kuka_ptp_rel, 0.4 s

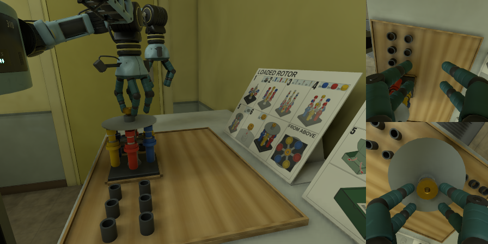R joints 105 32 -104 107 -79 81 132, 430 -76 185, 0 0 -100, -52 86 0, 37, tips 18 -27 131, 19 27 132, -19 26 131, -19 -26 131. L joints 112 30 -109 87 -71 83 60, 517 128 228, 0 0 -100, 99 14 0, 44, tips 18 30 131, 19 -30 131, -19 -30 131, -19 30 131. Torso joints 701. Base. Camera 449 -638 301, 19 94 -28, 98 -21 -3

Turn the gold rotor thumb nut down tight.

R: PTP_REL {A1 -2.51, A2 -0.05, A3 2.97, A4 2.14, A5 -1.64, A6 1.98, A7 -43.84}
R: GRIP(37.2)
